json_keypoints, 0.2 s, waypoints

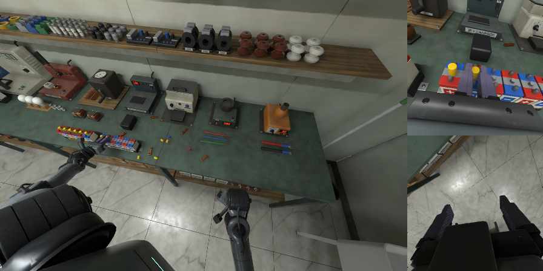R 320 -24 1067, 0 0 -100, 0 -100 0, 94. L 173 835 995, 83 40 -38, 43 -90 0, 15. Base. Camera 213 40 1793, 40 31 -86, 60 -80 0
{"right": {"points": [320.5, -24.2, 1187.3, 320.5, 32.8, 1067.3, 320.5, -81.2, 1067.3]}, "left": {"points": [73.4, 786.4, 1040.5, 180.8, 819.1, 994.7, 165.8, 850.3, 994.8]}, "base": [0.0, 0.0, 0.000]}

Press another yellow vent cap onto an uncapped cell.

{"right": {"points": [320.6, -23.9, 1186.9, 320.6, 33.1, 1066.9, 320.6, -80.9, 1066.9]}, "left": {"points": [73.1, 786.6, 1041.8, 182.7, 814.7, 996.2, 163.4, 854.9, 996.3]}, "base": [-0.1, -0.1, 0.000]}
